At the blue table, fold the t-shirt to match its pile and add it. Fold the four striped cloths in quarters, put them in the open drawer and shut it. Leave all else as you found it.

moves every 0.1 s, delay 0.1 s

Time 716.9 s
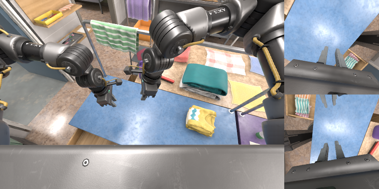C558 R502604315479598498492500600022e573524330 L464627318521598502509500400024e391541322 E500558

B500500471
R498499500 L499500499 B500500478
R498500500500499500500 L499500499 B500500486
R498500500 L498500499
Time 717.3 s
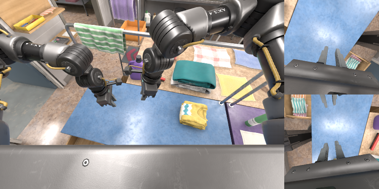C558 R501604315479598498492500600022e573524330 L464627318521598502509500400024e391542321 E500558

hold
L499500500
hold
hold
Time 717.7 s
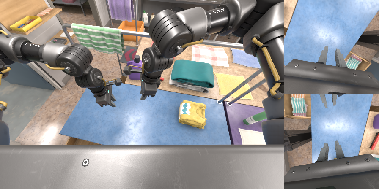C558 R501604315479598498491500600022e573524330 L464627318521598502509500400024e391542321 E500558

hold
hold
hold
hold
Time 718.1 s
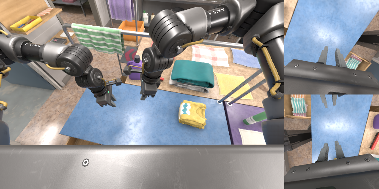C558 R501604315479598498491500600022e573524330 L464627318521598502509500400024e391542321 E500558

hold
hold
R501500503501501504497 L499500500501499497500
R501500506502503508500 L498500500502497494500
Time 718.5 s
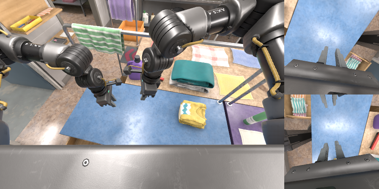C558 R501604315479598498491500600022e573524330 L464627318522598502509500400024e391542321 E500558

R501501509502504511500 L497501499503497493500
R500501509502503511500 L498501499503497493500
R501501511502503511500 L497501499503497493500
R501500512502503510500 L497500500503497492500
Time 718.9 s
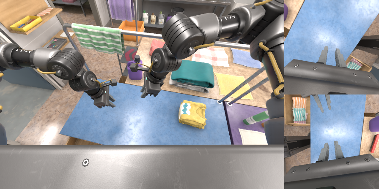C558 R501604319465594502496496600019e583529330 L463627317531595507513503401024e383545317 E500558

R501501513502504510500 L496501500503497492500
R500501514503504511500 L496501500503497493500
R499501514503503511500 L496501499503497493500
R500501515502503511500 L496500500503496492500
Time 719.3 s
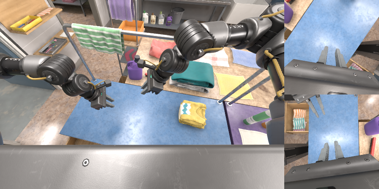C558 R502605324452587508502492600019e594536328 L461627318540591512518505402024e375550310 E500558

R500501517502504511500 L495501500503496492500
R499500517502504511500 L495501499503497493500
R498500517503503511500 L495501499503497493500
R498501518503503510500 L495501499503497493500
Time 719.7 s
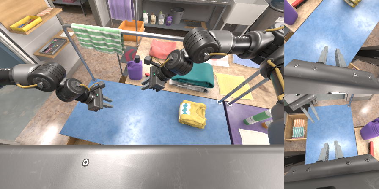C558 R501605331440579513508490599019e603545325 L459628317549586518523507403024e366555301 E500558

R498501519502503510500 L494502499503497492500
R498500519502504511500 L494501500503497492500
R498500519502504511500e514519490 L494501500503497492500
R497500520503504511500 L494501499503497493500
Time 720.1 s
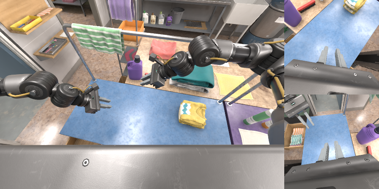C558 R500605339429568518514489598019e610554321 L457628317557579524528508405024e358559290 E500558

R497500520503503511500 L494501499503497493500
R496500519502503511500 L494501500503497492500
R496499520502504511500 L494501500503496492500
R495499520502504511500 L493501499503496493500
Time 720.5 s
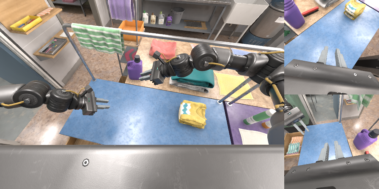C558 R499605347421556524521488597019e614562317 L454629317563572529534509406024e353562280 E500558

R494499520503504511500 L494501499503497493500
R493499519503503511500 L494502499503497492500
R493499519502503511500 L494502500503497492500
R493499520502504511500 L493501500503497493500
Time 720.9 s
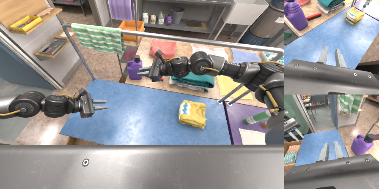C558 R496605355415543529527489596019e615571315 L452629317569563535539509408024e349563271 E500558

R492498520502504511500 L494501499503497493500
R491498518503504510500 L494501499503497492500
R491498518503504510500e491516498 L494501499503497492500
R491498517502503511500 L494501500503497493500
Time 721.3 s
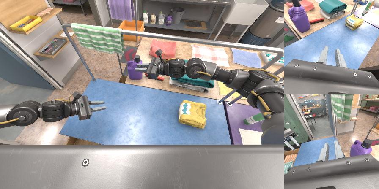C558 R493604363411529535534490594019e613579313 L449630317573554541544508410024e347564264 E500558

R491498517502503511500 L494501500503496493500
R491498516502504511500 L495502500503496492500
R490498515502504511500 L495501499502497492500
R490497515503504511500 L495501499503497493500
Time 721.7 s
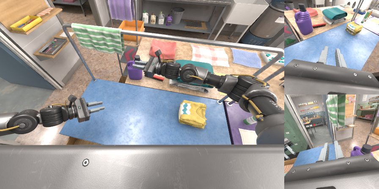C558 R489603370409514540539493592019e608586312 L447630317576545546549507413024e346566260 E500558

R491497515503504510500 L495501500503497493500
R491498513502503510500 L496501500503497493500
R492498513502503511500 L496501500503497493500
R491498512502504511500 L496501499503497492500
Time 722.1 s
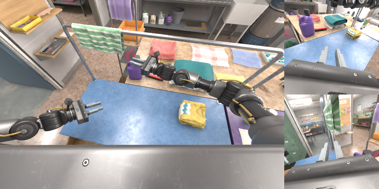C558 R485602376410499544544496590019e601594311 L445631317578535551553505415024e346567257 E500558

R492498511502504510500 L496501499503497492500
R492497510502503508500 L497501499503496493500
R493498508501502505500 L497501500503496493500
R493498507 L497500500503497493500
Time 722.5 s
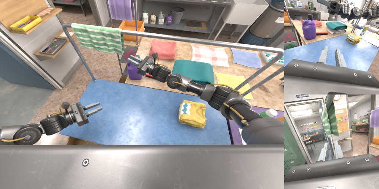C558 R482601381413487548548500587019e593601309 L443631316579525556557503418024e347571256 E500558

R495498508 L498500500503497493500
R495498507 L498500500503497493500
hold
hold
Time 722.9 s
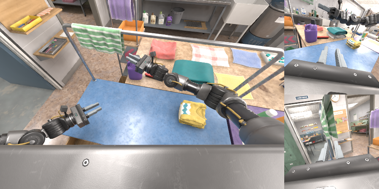C558 R479601384414486549549500587019e589601311 L442631316579514560561500421024e348575256 E500558

hold
hold
hold
hold
R495499502
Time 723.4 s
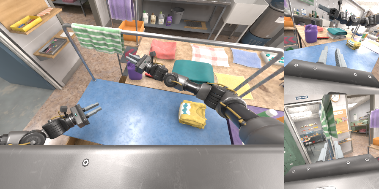C558 R479601384414486549549500587019e589601311 L442631316578514560561500421024e348575256 E500558

R490498505
R485497508
R483498509
R480497510
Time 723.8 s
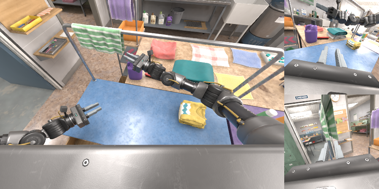C558 R475600386414486549549500587019e585600312 L442631316578514560561500421024e348575256 E500558

R481498510e479492509
R484498508501500499500e482492508
R488498506
R493499503
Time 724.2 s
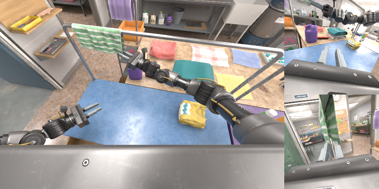C558 R468599390414486548549499587019e577598315 L442632316578514560561500421024e348576256 E500558

hold
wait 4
R501500500
hold
hold
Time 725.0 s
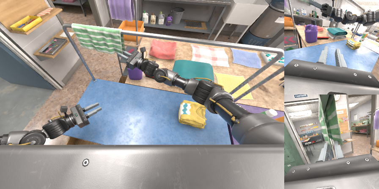C558 R467599390414486548549499587019e575598316 L442632316578514560561500421024e348576256 E500558

hold
R500500500500500500494
hold
hold
R500500500500500500496
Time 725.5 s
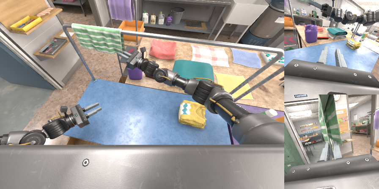C558 R467599390414486548549499587013e575598316 L442632316578514560561500421024e348576256 E500558

hold
R501500499500500500497
hold
R500500500500500500497
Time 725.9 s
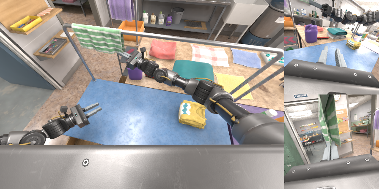C558 R467599390414486548549499587002e575598316 L442632316578514560561500421024e348576256 E500558

hold
hold
R501500500500500500504
hold
hold
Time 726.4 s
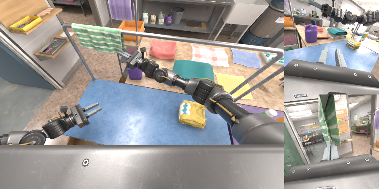C558 R467600390414486548549499587002e575598316 L442632316578514560561500421024e348576256 E500558

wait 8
R499499495499499499500
R499498489499499498500
R499497486499499497500
R499497486499499497500
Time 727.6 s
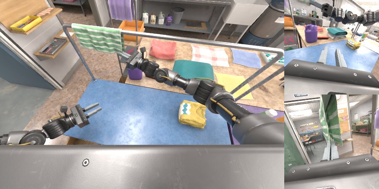C558 R467599388413488548548499588002e576598316 L442632316578514560561500421024e348576256 E500558

R500497486500499497500
R500497485500500497500
R500497485499499497500
R501496484499499496500
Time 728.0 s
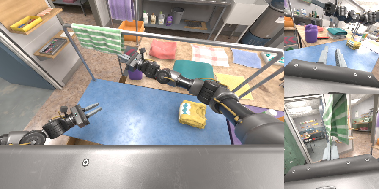C558 R466598383412492547548498588002e580597315 L442632316578514560561500421024e348576256 E500558

R502496484499499496500
R501495483499499496500
R502495484499499496500
R502494484499499496500
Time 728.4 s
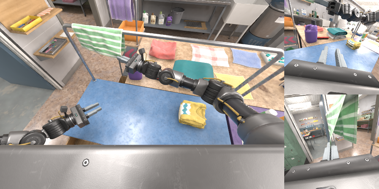C558 R467597376411498546546497589002e585596315 L442632316578514560561500421024e348576256 E500558

R502495483499499495500e511491503
R503495483499499494500e511487505
R503494482498499491500
R503493482497498488500
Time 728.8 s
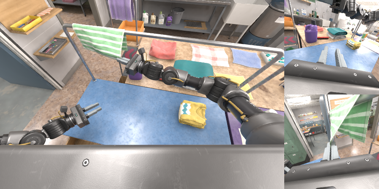C558 R468595369411504545545495589002e589593316 L442632316578514560561500421024e348576256 E500558

R504492481497497486500
R505492480497497485500
R506492480497497486500
R507491481497498486500
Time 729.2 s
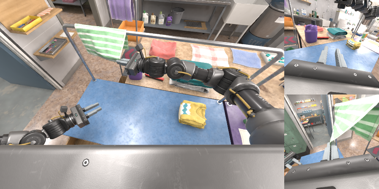C558 R469591361412522542541491591002e593582321 L442632316578514560561500421024e348576256 E500558

R508490481497498485500
R508490480497497485500
R508490480497497485500
R509490481497497485500
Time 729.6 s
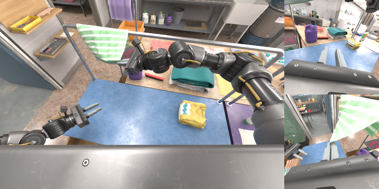C558 R472588353417541538536487592002e593566326 L442632316578514560561500421024e348576256 E500558

R510490482497498485500e488449509
R511490482496498485500e487450507
R511490482496498485500e486450504
R511490483497497485500
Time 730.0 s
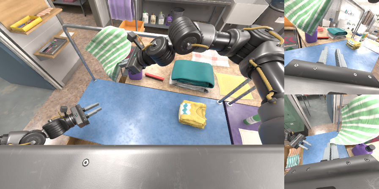C558 R477583346427559534530484594002e589547330 L442631316578514560561500421024e348576256 E500558

R511491484497497485500
R512491485497498486500
R512492485497498486500
R513492486497498486500
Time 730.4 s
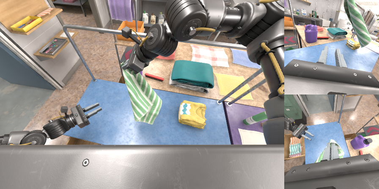C558 R481580339439574528523482596002e583530330 L442632316578514560561500421024e348576256 E500558

R513492486497498486500
R513492487497498486500e487464491
R513492487497498487500e488461488
R514492487497498487500e489465488
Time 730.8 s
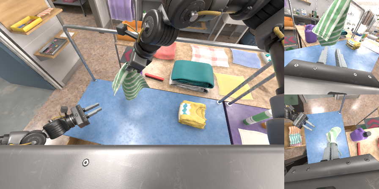C558 R486577333454586524517482597002e578516328 L442632316578514560561500421024e348576256 E500558

R514492487497498487500e489467487
R514493488497498487500e488468486
R514493489497498488500e489472486
R514494489497498489500e489473486
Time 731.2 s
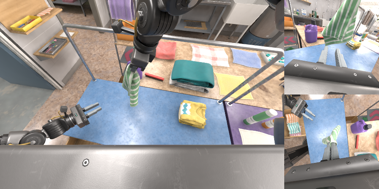C558 R492573328470593519512484598002e573501322 L442631316578514560561500421024e348576256 E500558

R514494490498498489500e489473485
R514494491498498489500e489476485
R514494491498498489500e489477484
R514494491497498489500e489477483
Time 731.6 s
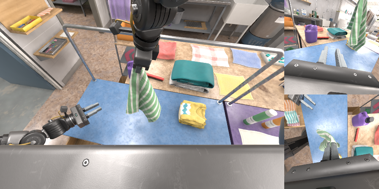C558 R498571324485598515507485599002e569491316 L442632316578514560561500421024e348576256 E500558

R514494492497498490500e489481486
R514495492498498490500
R513495493498498491500
R512496494498499491500e490488488
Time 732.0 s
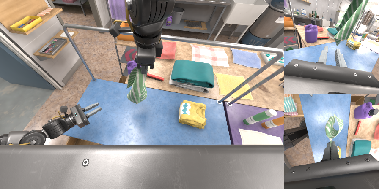C558 R504569321499599512502488599002e565484311 L442632316578514560561500421024e348576256 E500558

R508497496e493490490
hold
hold
hold
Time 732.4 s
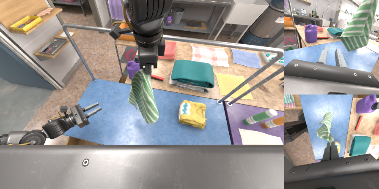C558 R507567319506599510500490599002e562480307 L442631316578514560561500421024e348576256 E500558

hold
hold
hold
hold
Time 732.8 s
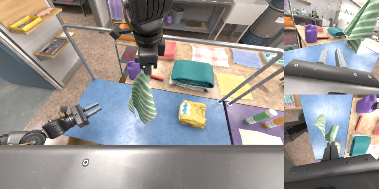C558 R507568319506599510500490599002e562480307 L442632316578514560561500421024e348576255 E500558

hold
hold
hold
hold
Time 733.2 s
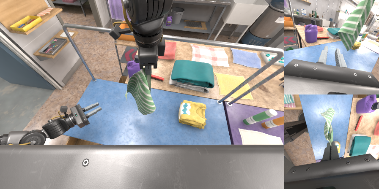C558 R507568319506599510500490599002e562480307 L442632316578514560561500421024e348576256 E500558

hold
hold
hold
hold
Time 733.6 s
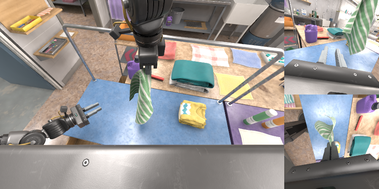C558 R507568319506599510500490599002e562480307 L442632316578514560561500421024e348576256 E500558

hold
hold
hold
hold
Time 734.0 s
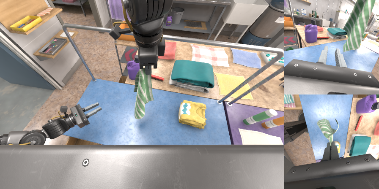C558 R507568319506599510500490599002e562480307 L442632316578514560561500421024e348576256 E500558

hold
hold
hold
hold
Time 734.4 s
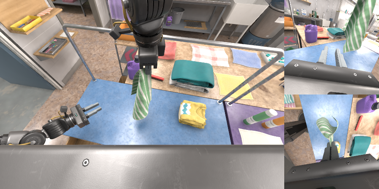C558 R507568319506599510500490599002e562480307 L442632316578514560561500421024e348576256 E500558

hold
hold
hold
hold
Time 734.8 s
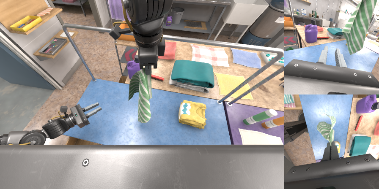C558 R507568319506599510500490599002e562480307 L442632316578514560561500421024e348576256 E500558

hold
hold
hold
hold
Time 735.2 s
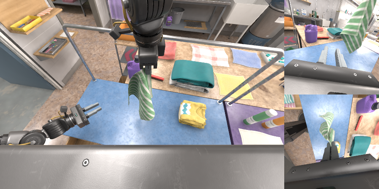C558 R507568319506599510500490599002e562480307 L442632316578514560561500421024e348576256 E500558

hold
hold
hold
hold
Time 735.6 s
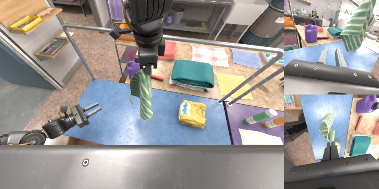C558 R507568319506599510500490599002e562480307 L442632316578514560561500421024e348576256 E500558

hold
hold
hold
hold
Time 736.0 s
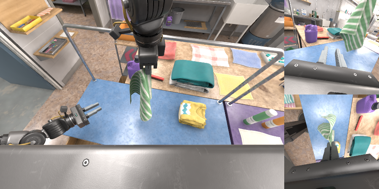C558 R507568319506599510500490599002e562480307 L442632316578514560561500421024e348576256 E500558

hold
hold
hold
hold
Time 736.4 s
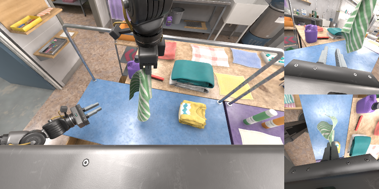C558 R507568319506599510500490599002e562480307 L442632316578514560561500421024e348576256 E500558

hold
hold
hold
hold
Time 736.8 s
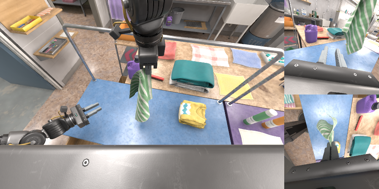C558 R507568319506599510500490599002e562480307 L442632316578514560561500421024e348576256 E500558

hold
hold
hold
hold
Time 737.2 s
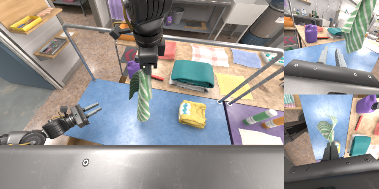C558 R507568319506599510500490599002e562480307 L442632316578514560561500421024e348576256 E500558

hold
hold
hold
hold
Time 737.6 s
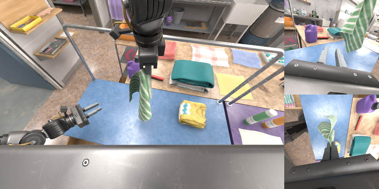C558 R507568319506599510500490599002e562480307 L442632316578514560561500421024e348576256 E500558

hold
hold
hold
hold
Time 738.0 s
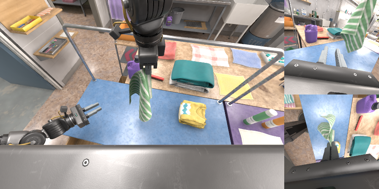C558 R507568319506599510500490599002e562480307 L442632316578514560561500421024e348576256 E500558

hold
hold
hold
hold
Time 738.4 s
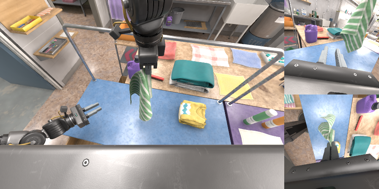C558 R507568319506599510500490599002e562480307 L442632316578514560561500421024e348576256 E500558

hold
hold
hold
hold
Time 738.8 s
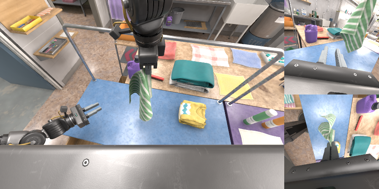C558 R507568319506599510500490599002e562480307 L442632316578514560561500421024e348576256 E500558

hold
hold
hold
hold
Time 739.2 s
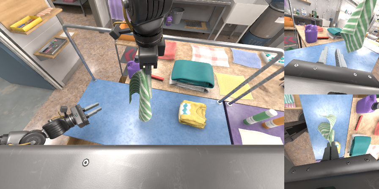C558 R507568319506599510500490599002e562480307 L442632316578514560561500421024e348576256 E500558

hold
hold
hold
hold
